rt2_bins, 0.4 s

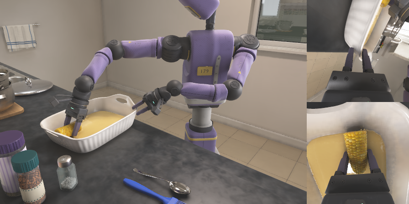R 272 -566 943, 29 -33 -90, -63 -77 9, 43. L 177 -319 975, -14 -83 -55, -8 -54 84, 20. Camera 1047 -295 1366, -92 5 -38, 5 100 -1

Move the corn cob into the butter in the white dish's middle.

0 128 128 130 127 127 128 115 128 128 128 128 128 128 195
